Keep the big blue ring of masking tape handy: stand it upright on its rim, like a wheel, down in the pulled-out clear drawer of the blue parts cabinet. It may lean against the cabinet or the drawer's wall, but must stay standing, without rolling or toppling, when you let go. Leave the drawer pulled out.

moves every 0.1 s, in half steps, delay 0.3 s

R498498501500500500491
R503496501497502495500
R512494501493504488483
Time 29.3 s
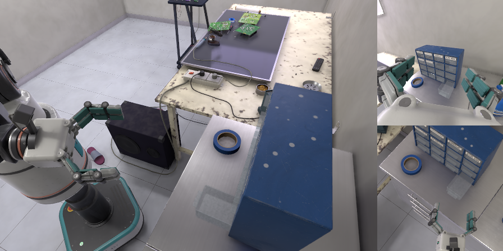C548 R463582315598514510506527404120e357488363

R528490501492508481500
R544488501489514476492
R557488505488516473500
R569488510488518473491
R578492519493520479500
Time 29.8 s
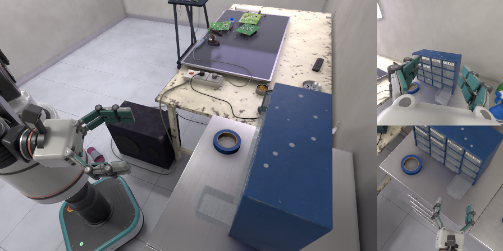C548 R469581315600502503502521402095e364491358

R584498530497520486492
R582508542499520494500
R575522551504518503491
R565534558506514511500
R555544564506510520492
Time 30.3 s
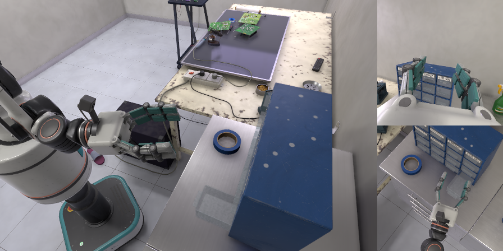C548 R492581321598485484487515402077e385497356

R546550564507508521500
R539552561504508520500
R539556563504508520491
R536562567503508523500
R532566567503506526500
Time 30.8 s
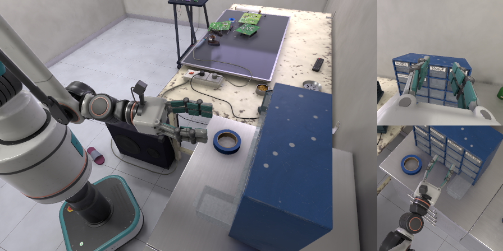C548 R507594337596502473474517405060e396501366

R529570562504504529497
R529572557504502532500
R528574556503500535500
R524576553503500535500
R522578549505498534500
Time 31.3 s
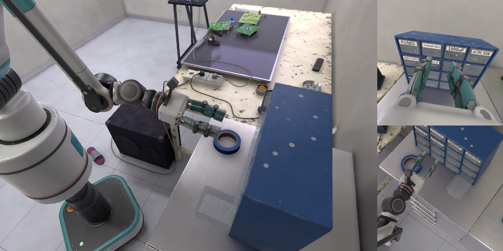C548 R517614354591526468464511407048e405506376

R522580545505496534500
R520582541504494532500
R516580534504494528500
R512574526504494520500
R508560519503496514500
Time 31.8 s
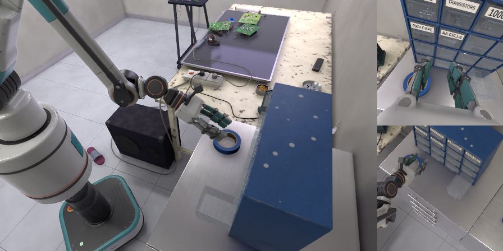C548 R524638367579554471464502407048e414513382

R502544512502498508500
R499526507502498504500
R496508502
hold
R497496499
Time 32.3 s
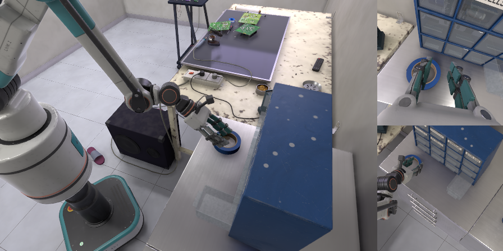C548 R527654372573564475467500406048e423522384

hold
hold
hold
R496494500
hold
R496494502
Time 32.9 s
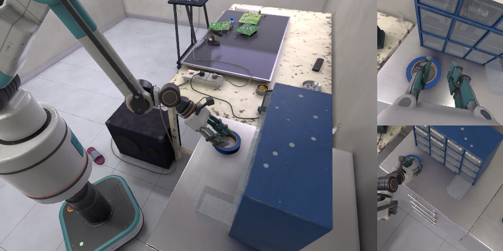C548 R527654372573564475467500406048e423523384

hold
hold
R504512498
R510530497
R513542495
R515544494
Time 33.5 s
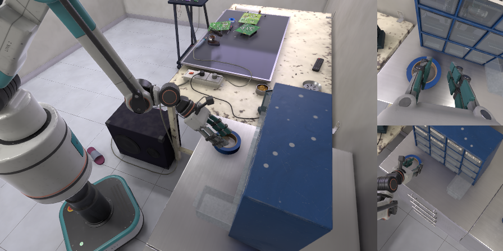C548 R526654372573564475467500406048e423522384

R512536496
R508526498
R504514498
R501506497
hold
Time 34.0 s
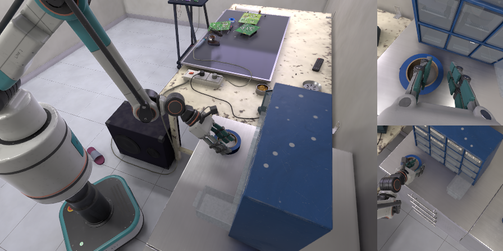C548 R530665371573564475467500406048e430532383

R498498501
R498498501498500501460
R498496501498500501460
R498496501500500500460
hold
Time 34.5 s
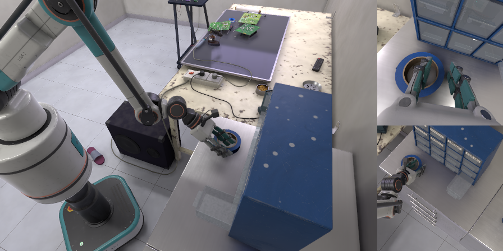C548 R531668371573564475467500406048e432535383

R496496502500500500469
hold
hold
R497496499
hold
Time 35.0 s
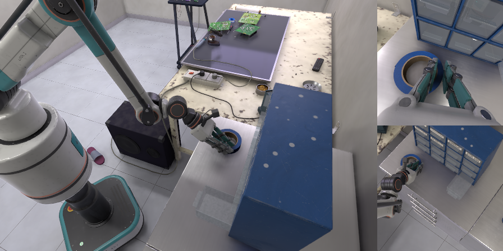C548 R531668371572564475467499406019e432535383

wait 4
R496472497498500501500
R494448492495502503500
R485428481485502506500
R480418467472502508500
R474418452469502510500
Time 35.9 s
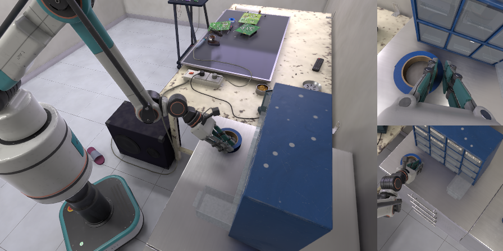C548 R531662370571565473467497406019e429530383

R470426439470504512500
R465436430470504512500
R464442424469504510500
R462450421471504509500
R461456419472502511500
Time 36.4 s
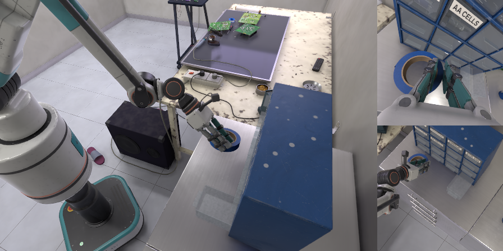C548 R525644357564563456467471410019e419518382

R462462416472502511500
R462468412472504511500
R462474412470504512500
R462480412469504510500
R465486410469504510500
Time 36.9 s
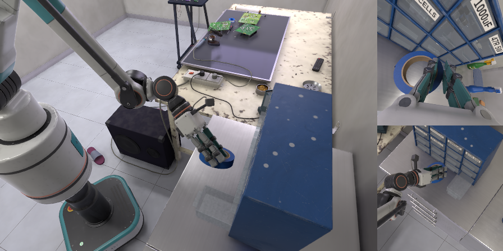C548 R514631332556554437470443424019e411511375

R469492412468504513500
R474498426472504511500
R480502442475502509500
R487504459481502508500
R492506472487502505500
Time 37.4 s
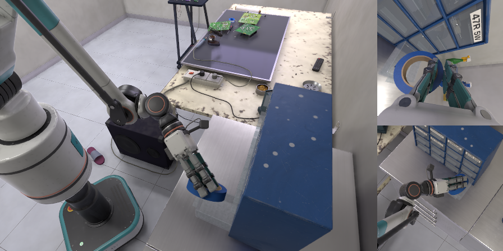C548 R506628310549541423475422443019e413513368

R495502487
R496498497498500501500
R496496500
hold
hold
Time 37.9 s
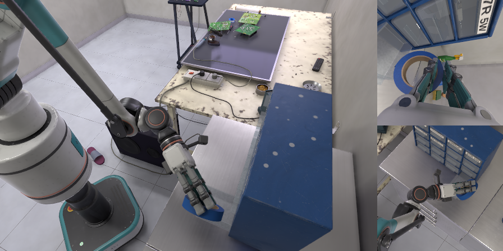C548 R504630301546533418478414454019e418519364

R504502498498500501500
R509508495496500500500
R513514495496500500500
R517518498496502500500
R517518502
R515520508497500499500
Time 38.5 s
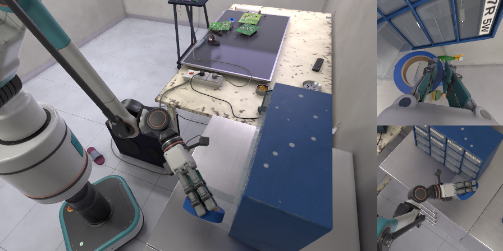C548 R506631300546531417479413455019e420520364

R512520509
R512518509
R509516509
R505516509499502498500
R504514507
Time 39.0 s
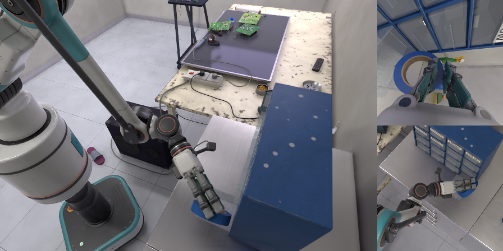C548 R511638301546529416478412458019e427529364

R504514507
R502512508
R502510508
R501506511496500502500
R502504512493500504500
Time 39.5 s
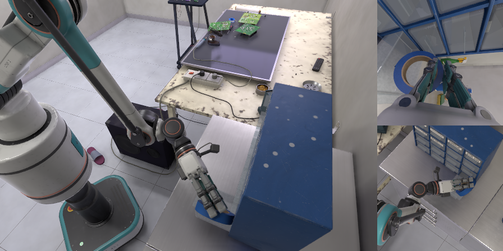C548 R513644303545528415477412459019e431534365

R504502516489500506500
R507500517486498508500
R508498519482498509500
R509498520479500511500
R509498525477500512500
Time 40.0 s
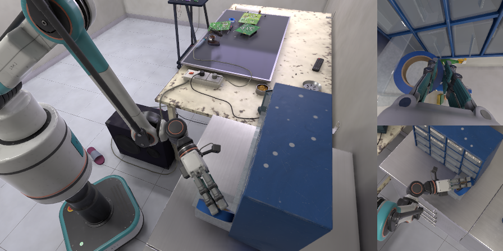C548 R515646307544524414481409464019e434539368

R509500525477500512500
R510500522479500511500
R509500520480500513500
R506500520482498512500
R505500518484500509500
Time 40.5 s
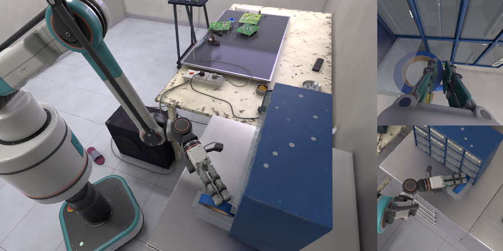C548 R518646312543513411491402482019e438546372

R505500513488500507500
R502502508491500505500
R498502505
R499502503497500499500
hold
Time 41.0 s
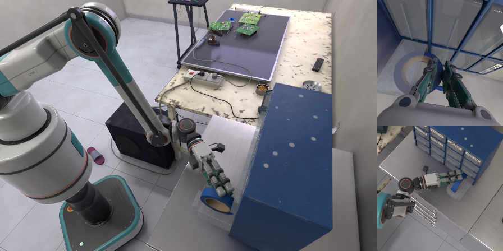C548 R520648317542502409502400499019e442554376

hold
R498498501500500500500
hold
hold
hold
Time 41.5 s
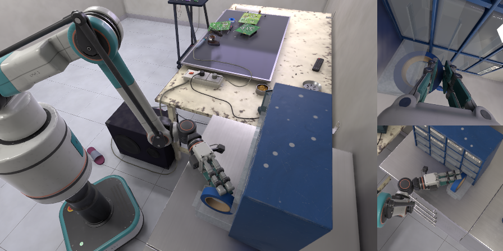C548 R521648318542500409502400501019e442555376

R498496501500500500500
hold
hold
R496496500
R496496500500500500516
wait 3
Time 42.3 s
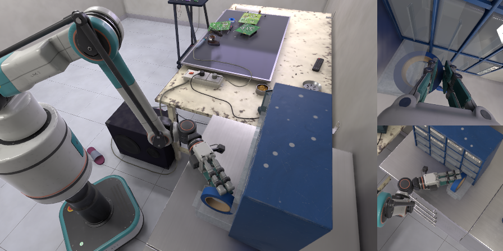C548 R521648318542500409503400502019e442555376

hold
R498498508502500499500
R497500520
R495498532
R495494541499500498525
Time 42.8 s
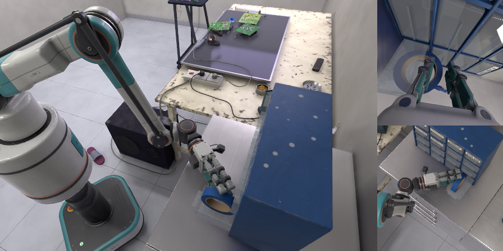C548 R521648319542500409503400501035e442555377

R491478546
R485458544
R478436535
R472418529
R473422521
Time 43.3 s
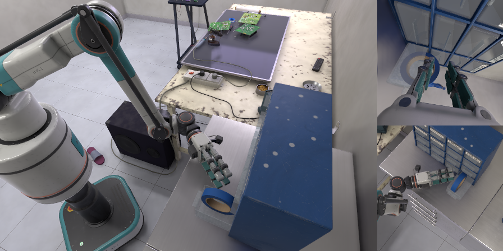C548 R519644330542500409502400501052e441551384

R476440515
R486462508500500500500
hold
R497496499
hold
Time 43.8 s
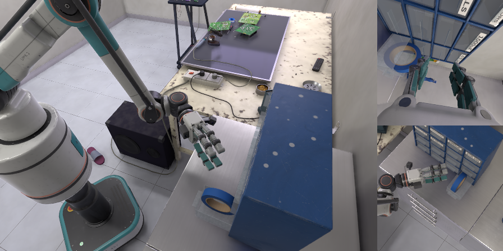C548 R513627335542501409502400501060e432535387

hold
hold
hold
hold
hold
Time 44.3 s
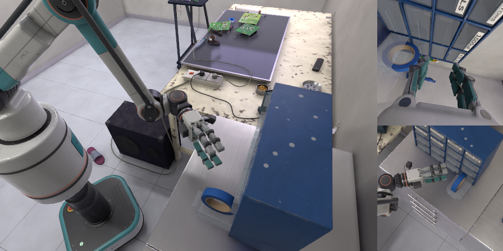C548 R513627335542500409502400501060e432535386

hold
hold
hold
hold
hold
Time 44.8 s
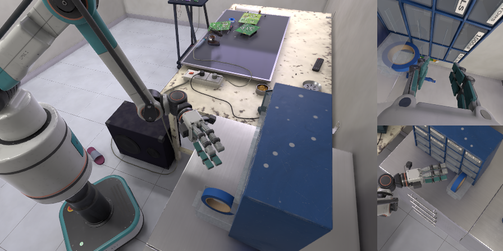C548 R513627335542500409502400501060e432535387

done
